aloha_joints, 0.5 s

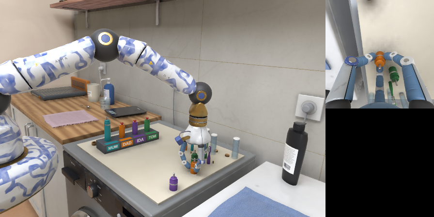R joints 12 62 -31 67 31 60 -107, 579 -277 36, -1 0 -100, 47 88 0, 21, tips 0 -18 147, 16 10 147, -15 9 146. Torso joints 584. Base. Camera -28 -754 441, 66 70 -26, 73 -68 3
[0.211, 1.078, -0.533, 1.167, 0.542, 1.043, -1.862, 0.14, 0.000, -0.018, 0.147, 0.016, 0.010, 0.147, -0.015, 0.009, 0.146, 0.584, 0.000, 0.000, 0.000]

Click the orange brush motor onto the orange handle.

[0.211, 1.078, -0.533, 1.167, 0.542, 1.043, -1.862, 0.02, 0.000, 0.007, 0.133, -0.014, -0.007, 0.126, 0.013, -0.007, 0.126, 0.584, 0.000, 0.000, 0.000]
